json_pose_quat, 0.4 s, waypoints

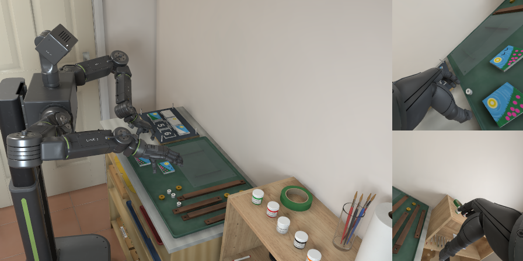R 462 -389 1157, 42 -4 -91, 91 -8 42, 81, tips 13 -10 103, 18 89 104, 3 90 105, -11 90 102, -24 88 86. L 428 148 927, 0 -1 -100, -96 -27 1, 60, tips 12 -3 104, 21 -75 105, 5 -76 105, -8 -33 55, -18 -33 49. Base. Camera 296 -1507 2000, 19 83 -52, 98 -19 6
{"right": {"position": [0.462, -0.389, 1.157], "rotation": [0.158, 0.720, 0.660, 0.144], "gripper": 0.081, "thumb": [0.013, -0.010, 0.103], "index": [0.018, 0.089, 0.104], "middle": [0.003, 0.090, 0.105], "ring": [-0.011, 0.090, 0.102], "little": [-0.024, 0.088, 0.086]}, "left": {"position": [0.428, 0.148, 0.927], "rotation": [0.005, 0.796, -0.605, 0.002], "gripper": 0.060, "thumb": [0.012, -0.003, 0.104], "index": [0.021, -0.075, 0.105], "middle": [0.005, -0.076, 0.105], "ring": [-0.008, -0.033, 0.055], "little": [-0.018, -0.033, 0.049]}, "base": [0.000, 0.000, 0.000]}

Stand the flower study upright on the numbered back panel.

{"right": {"position": [0.462, -0.391, 1.156], "rotation": [0.155, 0.721, 0.660, 0.143]}, "left": {"position": [0.408, 0.079, 0.892], "rotation": [0.000, 0.795, -0.607, -0.001], "middle": [0.005, -0.077, 0.105], "ring": [-0.009, -0.033, 0.054], "little": [-0.017, -0.033, 0.050]}}
